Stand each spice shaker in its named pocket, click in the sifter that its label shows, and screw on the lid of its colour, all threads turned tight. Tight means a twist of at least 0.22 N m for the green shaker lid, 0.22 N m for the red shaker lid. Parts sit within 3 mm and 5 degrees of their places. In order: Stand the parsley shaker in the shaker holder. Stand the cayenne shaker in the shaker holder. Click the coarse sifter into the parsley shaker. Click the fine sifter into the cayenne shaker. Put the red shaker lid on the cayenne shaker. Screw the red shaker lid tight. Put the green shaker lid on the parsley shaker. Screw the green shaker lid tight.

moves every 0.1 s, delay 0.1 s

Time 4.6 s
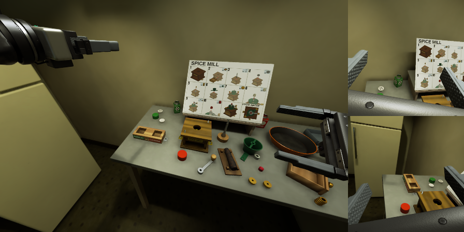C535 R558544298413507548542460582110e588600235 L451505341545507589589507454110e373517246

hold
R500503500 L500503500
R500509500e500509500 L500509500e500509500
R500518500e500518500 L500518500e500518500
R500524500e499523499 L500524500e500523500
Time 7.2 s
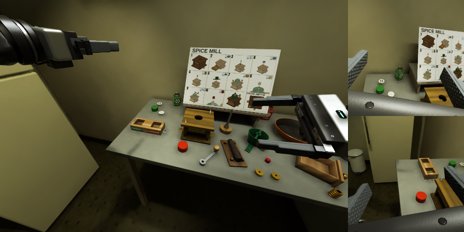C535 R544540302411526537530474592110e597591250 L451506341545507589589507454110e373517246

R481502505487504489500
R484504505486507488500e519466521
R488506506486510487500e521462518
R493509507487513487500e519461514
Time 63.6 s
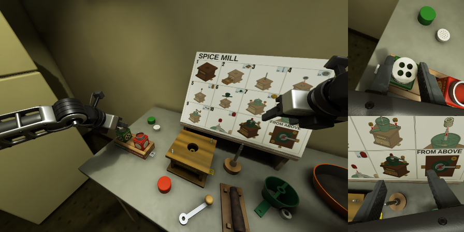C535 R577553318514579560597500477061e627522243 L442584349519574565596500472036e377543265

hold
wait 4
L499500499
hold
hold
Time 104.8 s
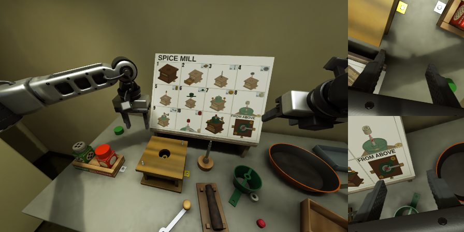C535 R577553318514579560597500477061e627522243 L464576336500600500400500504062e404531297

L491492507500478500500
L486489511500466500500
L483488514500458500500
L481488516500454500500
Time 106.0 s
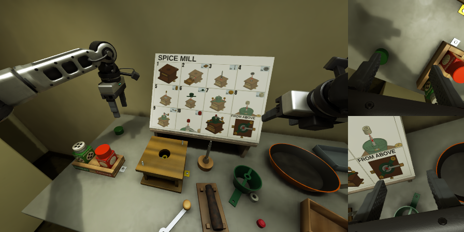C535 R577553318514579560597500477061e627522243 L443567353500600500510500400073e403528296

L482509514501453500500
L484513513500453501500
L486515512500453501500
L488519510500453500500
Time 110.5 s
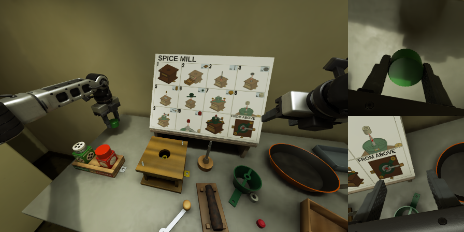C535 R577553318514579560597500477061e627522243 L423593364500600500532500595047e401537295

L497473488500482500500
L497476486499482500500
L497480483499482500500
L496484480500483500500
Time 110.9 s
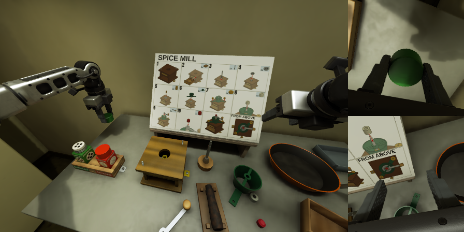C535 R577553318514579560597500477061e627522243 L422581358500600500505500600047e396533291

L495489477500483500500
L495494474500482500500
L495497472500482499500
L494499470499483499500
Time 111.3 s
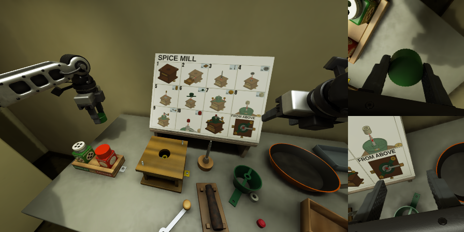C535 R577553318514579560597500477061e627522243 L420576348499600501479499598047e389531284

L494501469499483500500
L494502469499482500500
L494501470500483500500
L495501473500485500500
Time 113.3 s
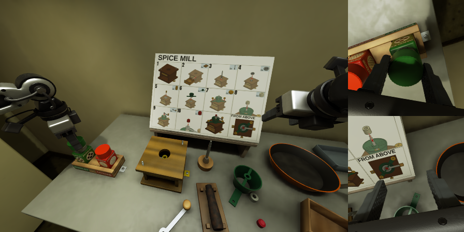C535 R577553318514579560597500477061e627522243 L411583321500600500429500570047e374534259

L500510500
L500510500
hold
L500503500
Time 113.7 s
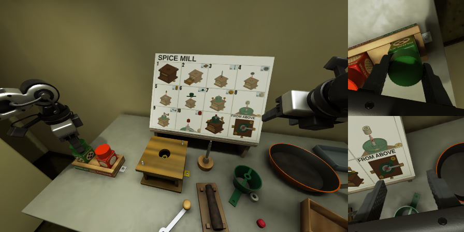C535 R577553318514579560597500477061e627522243 L411587321500600500429500570047e374535259

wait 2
L500503500500522500500
L500503500500544500500
L500503500500552500500
L500503500500553500500
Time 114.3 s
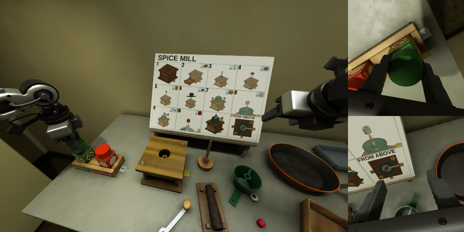C535 R577553318514579560597500477061e627522243 L411587321500600500454500589047e374535259

L500503500500554500500
L500503500500554500500e499498500
L500503500500554500500
L500503500500554500500
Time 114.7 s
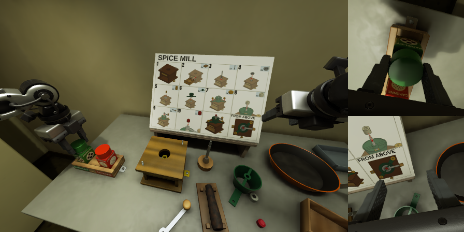C535 R577553318514579560597500477061e627522243 L411587321500600500530500595047e374535259

L500503500500554500500
L500503499500554500500
L500503499500554500500
L500503499500554500500
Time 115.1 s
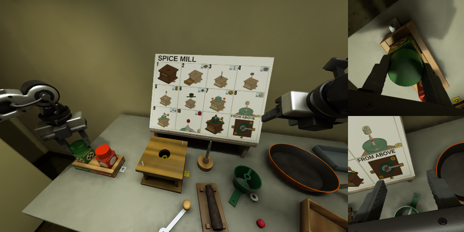C535 R577553318514579560597500477061e627522243 L411588321500600500589500545047e374535259

L500503499500554500500
Re500501500 L500503499499554500500e500497500
L500502499499553500500
L499502499499553500500
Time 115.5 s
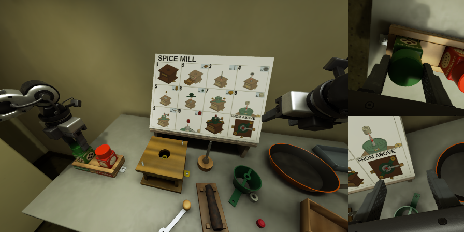C535 R577553318514579560597500477061e627522243 L411587321500600500595500468047e374535259

L499502499500554500500
L499502499500554500500
L500502499500554500500
L499502500499554500500
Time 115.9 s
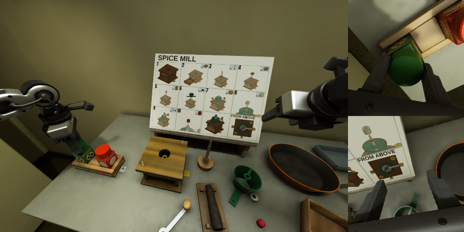C535 R577553318514579560597500477061e627522243 L411587321500600500553500415047e374535259

L499502500499554500500
L500502500500554500500
L500502499500554500500
L500502500500554500500
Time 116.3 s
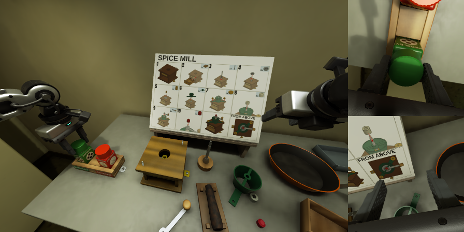C535 R577553318514579560597500477061e627522243 L411588321500600500467500406047e374535259

L500502500500553500500e500498501
L500502500500553500500
L500502500500554500500
L500502500500554500500
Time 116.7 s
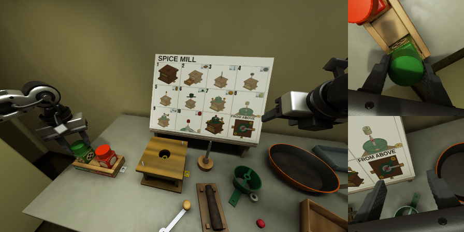C535 R577554318514579560597500477061e627522243 L411588321500600500415500448047e374535259

L500502500500554500500
L500502500500550500500
L500501500500532500500
hold
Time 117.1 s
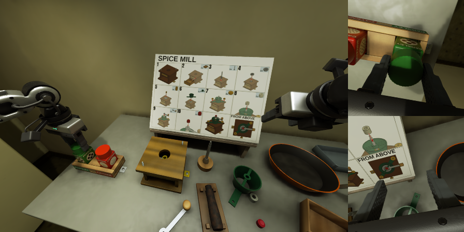C535 R577554318514579560597500477061e627522243 L411588321500600500405500532047e374536259

hold
L500501500500501500500
hold
hold
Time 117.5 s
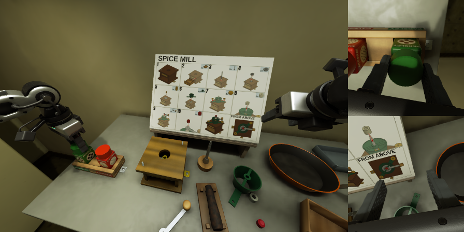C535 R577554318514579560597500477061e627522243 L411588321500600500409500542047e374536259

L500501500500500500510
hold
L500501500
hold
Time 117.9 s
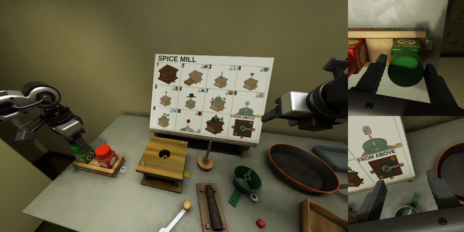C535 R577554318514579560597500477061e627522243 L411589321500600500409500542057e374536259

L500500500500496500500
L500500500500478500500
L500500500500458500500
Re500500499 L500500500500449500500e500497501
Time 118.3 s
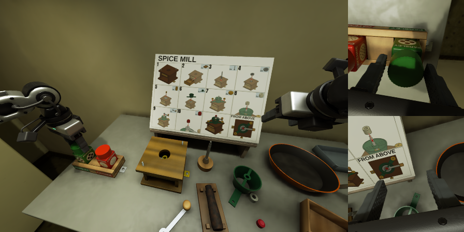C535 R577554318514579560597500477061e627522243 L411589321500600500404500529057e374536259

L500500500500447500500
L500499500500447500500
L500500500500447500500
L500500500500447500500
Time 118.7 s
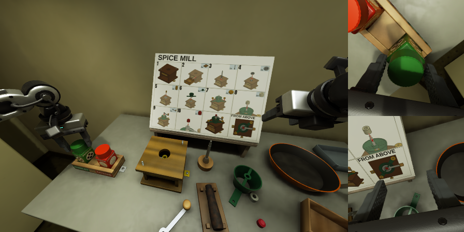C535 R577553318514579560597500477061e627521242 L411588321500600500411500454057e374535259

L500500500500447500500
L500500500500447500500
L500500500500447500500
L500500500500447500500
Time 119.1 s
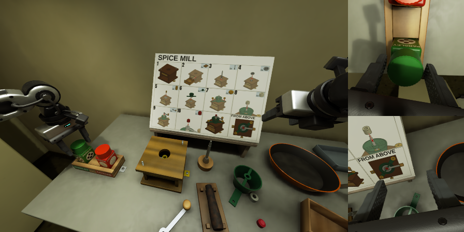C535 R577553318514579560597500477061e627521242 L411588321500600500470500405057e374535259

L500500500500447500500
L500500500500447500500e499497499
L500500500500447500500
L500499500500447500500
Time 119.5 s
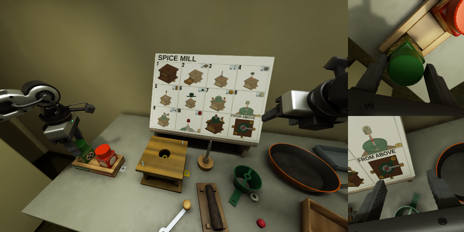C535 R577553318514579560597500477061e627521242 L411588321500600499547499412057e374535259

L500500500500447500500
L500500500500447500500
L500500500500447500500
L500500500500447500500
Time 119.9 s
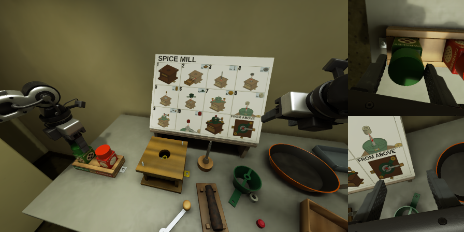C535 R577554318514579560597500477061e627522242 L411588321501600500596499472057e374536259

L500500500500447500500
L500500500500447500500
Re500500499 L500500500500447500500e500497501
L500500500500447500500
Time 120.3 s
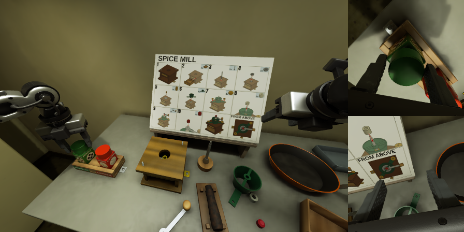C535 R577554318514579560597500477061e627522242 L411588321501600500588499548057e374536259

L500499500500447500500
L500500500499447500500
L500500500499447500500
L500500500500447500500
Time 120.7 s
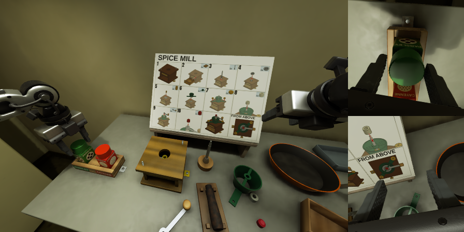C535 R577553318514579560597500477061e627521242 L411588321500600501537499593057e374535259

L500500500500447500500
L500500500500447500500
L500500500500450500500
L500500500500469500500
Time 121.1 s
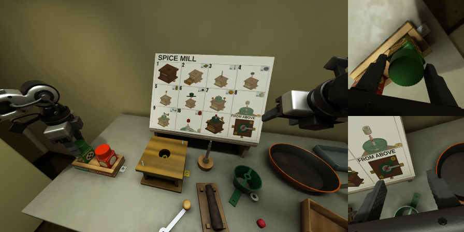C535 R577553318514579560597500477061e627521242 L411588321500600500451500587057e374535259

L500500500500489500500
hold
L500500500500500500484
hold
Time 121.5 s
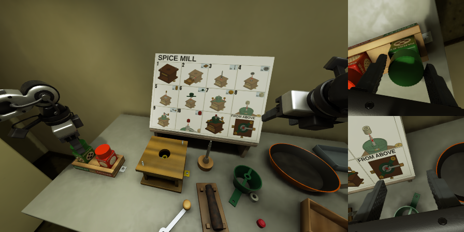C535 R577553318514579560597500477061e627521242 L411588321500600501428500570057e374535259

hold
hold
hold
L500500500500500500493
L500500500500500500504
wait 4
L500500500500522500500
L500500500500544500500e500497501
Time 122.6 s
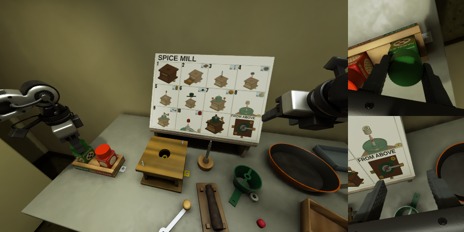C535 R577553318514579560597500477061e627521242 L411588321500600501428500570047e374535259

Re500504502 L500500500500553500500
L500500500500553500500
L500500500500553500500
L500500500500553500500
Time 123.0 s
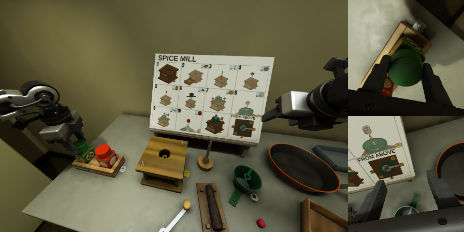C535 R577553318514579560597500477061e627522243 L411588321500600501492499600047e374535259

L500500499500553500500e500497501
L501501499500553500500
L500501499500553500500
L500501500500553500500
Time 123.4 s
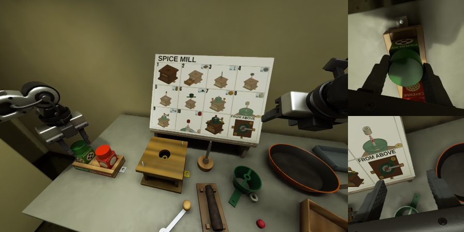C535 R577554318514579560597500477061e627522243 L411589321500600501565499576047e374535259

L500501500499553500500
L500501500500553500500
L500501499500553500500
L500501499500554500500
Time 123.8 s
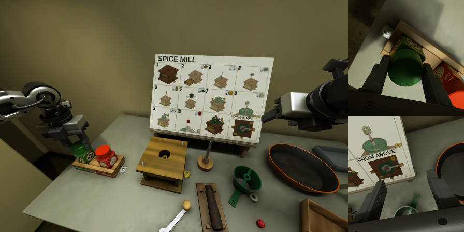C535 R577554318514579560597500477061e627522242 L411589321501600500600499507047e374536259

L500501499500554500500
L500501499499553500500
Re500500499 L499501499499553500500e500497501
L500501500499553500500
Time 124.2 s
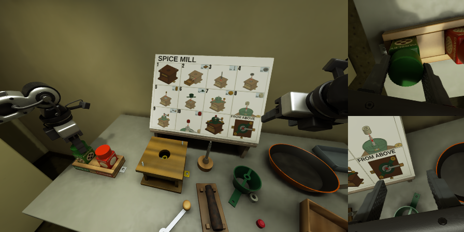C535 R577554318514579560597500477061e627522243 L411589321500600500575500434047e374536259

L499501500500553500500
L500501500500553500500
L500501500500553500500
L500501500500553500500
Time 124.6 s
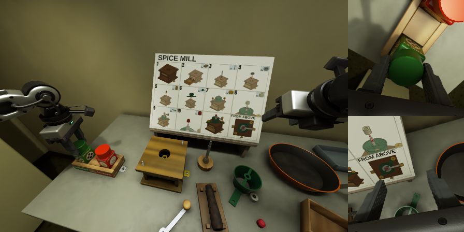C535 R577553318514579560597500477061e627521242 L411588321500600500515500401047e374535259

L500501500500553500500
L500501500499553500500
L500501500499553500500
L500501500500553500500
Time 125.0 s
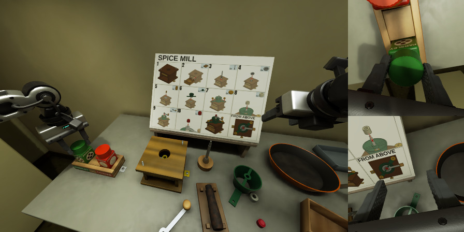C535 R577553318514579560597500477061e627522242 L411588321499600500433500426047e374535259

L500501500500554500500e499497500
L500501500499554500500
L500501500499553500500
L500502500500549500500
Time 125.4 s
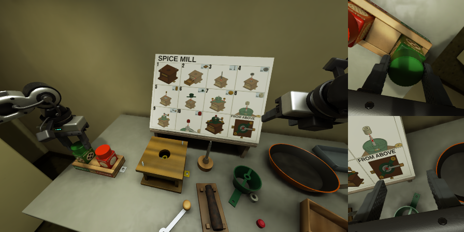C535 R577553318514579560597500477061e627522242 L411589321499600500401500487047e374535259

L500501500500531500500
hold
L500501500499502500500
hold
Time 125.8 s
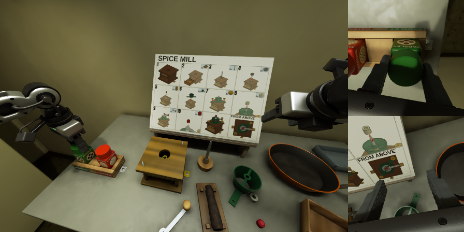C535 R577554318514579560597500477061e627522242 L411589321500600500409500542047e374535259

hold
L500501500500500500510
hold
L500501500
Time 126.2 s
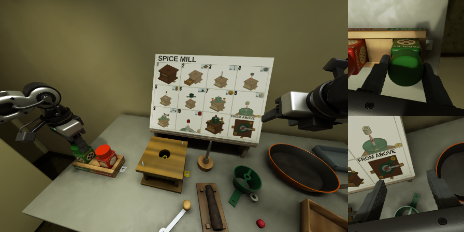C535 R577554318514579560597500477061e627522242 L411589321500600500410500543057e374535259

hold
L500500500500496500500
L500500500500478500500
L500499500500459500500
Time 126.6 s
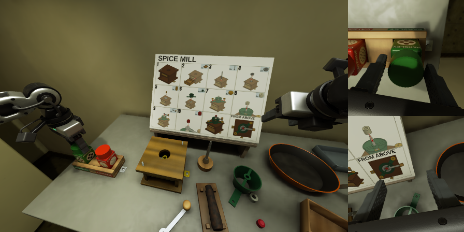C535 R577554318514579560597500477061e627522242 L411589321500600500409500541057e374535259

L500499500500450500500
L500499500500448500500
L500500500500448500500
L500500500500448500500
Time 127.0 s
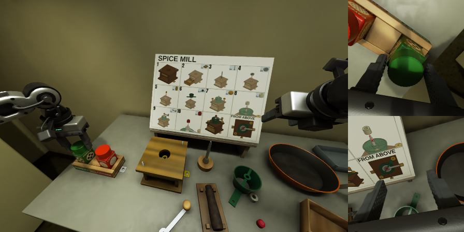C535 R577554318514579560597500477061e627522242 L411589321500600500401500484057e374536259

Re500500499 L500500500500448500500e500497501
L500500500500448500500
L500499500500448500500
L500500500500448500500
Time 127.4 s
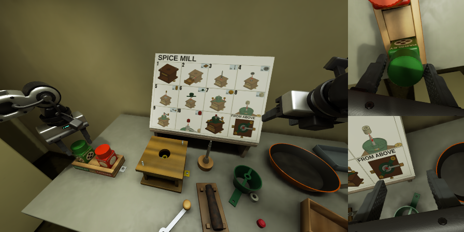C535 R577553318514579560597500477061e627521242 L411589321500600500441500419057e374535259

L500500500500448500500
L500499500500451500500
L500500500500469500500
L500500500500489500500
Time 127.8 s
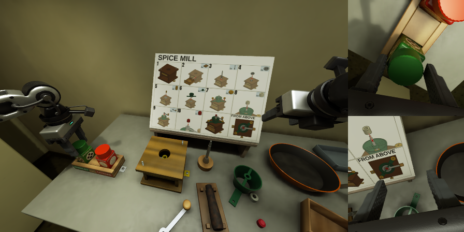C535 R577553318514579560597500477061e627521242 L411588321500600500522500403057e374535259

hold
L500500500500500500484
hold
hold
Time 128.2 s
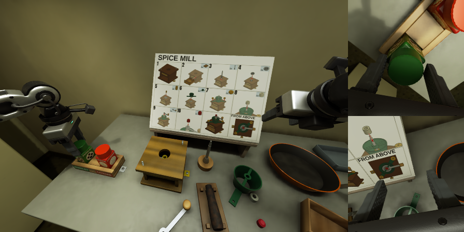C535 R577553318514579560597500477061e627521242 L411588321500600500532500405047e374535259

hold
L500500500500500500493
L500500500500500500504
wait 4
L500500500500522500500
L500500500500543500500
L500500499500551500500
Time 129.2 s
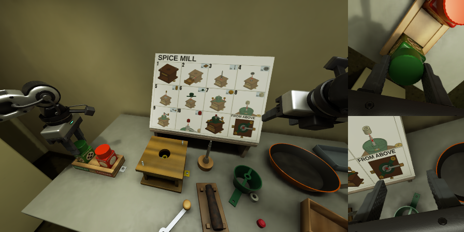C535 R577553318514579560597500477061e627521242 L411588321500600500511500401047e374535259

L500500499500552500500
L500500500500552500500e499498500
Re501504501 L500500500499551500500
L500500500499551500500
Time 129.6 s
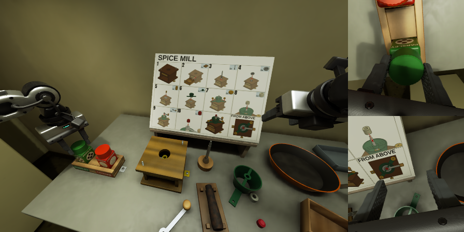C535 R577553318514579560597500477061e627521242 L411588321500600500439500421047e374535259

L500500500500552500500
L500500499500552500500
L500500499500552500500
L500500499499552500500
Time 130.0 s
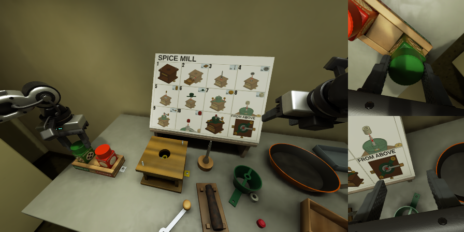C535 R577553318514579560597500477061e627522243 L411588321500600501401500486047e374535259

L500500499499549500500e500497501
L500500500500532500500
L500500500500514500490
hold
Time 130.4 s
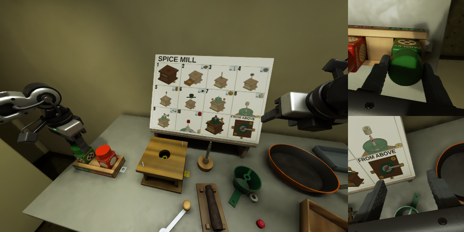C535 R577554318514579560597500477061e627522243 L411589321500600500408500539047e374535259

L500500500500503500504
hold
hold
L500500500500502500516
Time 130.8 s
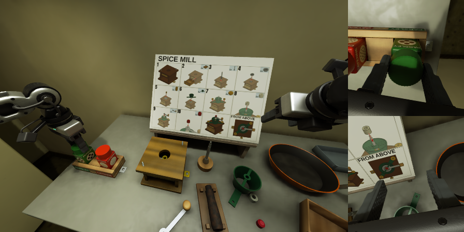C535 R577554318514579560597500477061e627522243 L411589321500600500408500539047e374535259

hold
hold
hold
L500495500500500500520
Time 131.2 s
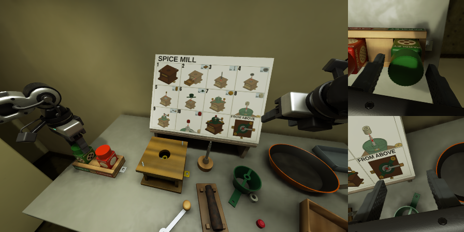C535 R577554318514579560597500477061e627522243 L411589321500600500409500541063e374535259

L500486499501500501500
L501476497504500502500
L503469494508500503500
L503467491510500504500
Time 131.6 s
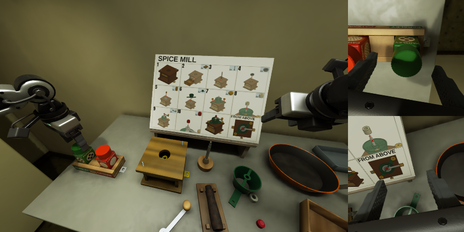C535 R577554318514579560597500477061e627522242 L411582320498600504409496541083e374535258

L503469491512500504500
L503475492511500504500
L503483493508500503500
L502490496505500502500
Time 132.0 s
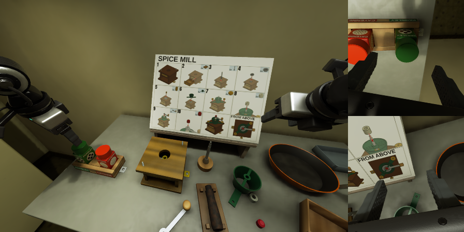C535 R577554318514579560597500477061e627522243 L413570317492598521409484539083e372533252

L500496499
hold
hold
hold
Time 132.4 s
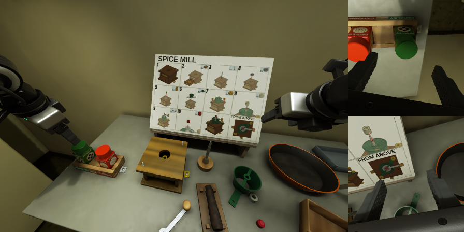C535 R577554318514579560597500477061e627522243 L413568316491597524410482539083e372532250

hold
hold
hold
hold
